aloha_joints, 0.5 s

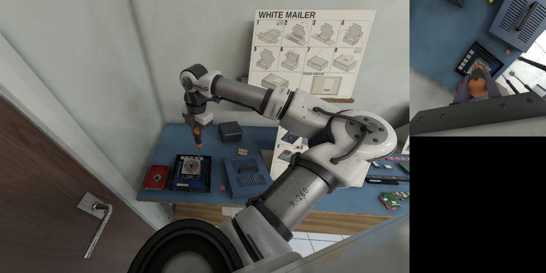R joints 78 110 -77 118 -67 92 101, 630 -109 239, 0 -1 -100, -86 -51 1, 31. Torso joints 676. Base. Head -16 45. Camera 248 -23 620, 68 -20 -71, -28 -96 0
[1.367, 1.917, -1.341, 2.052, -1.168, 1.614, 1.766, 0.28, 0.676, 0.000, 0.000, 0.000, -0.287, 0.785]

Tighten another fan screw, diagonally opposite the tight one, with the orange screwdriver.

[1.382, 1.960, -1.366, 2.054, -1.137, 1.571, 2.718, 0.20, 0.674, 0.000, 0.000, 0.000, -0.285, 0.785]
